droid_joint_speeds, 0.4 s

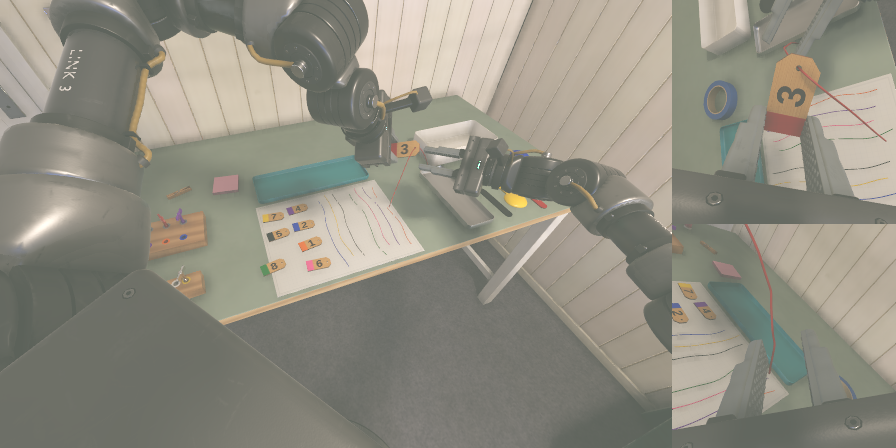R joints 76 2 -75 47 -32 38 11, 667 158 220, 0 99 -16, 72 12 69, 28. L joints 122 38 -109 127 -67 -23 -72, 575 211 276, 70 -11 -71, -69 -39 -61, 29. Torso joints 655. Camera 117 43 587, 56 36 -74, 54 -84 0

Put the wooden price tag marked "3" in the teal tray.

[0.00, 0.03, -0.01, -0.03, -0.01, 0.06, -0.02, 0.73, 0.00, 0.00, 0.00, 0.00, 0.00, 0.00, 0.00, 1.00, 0.000]
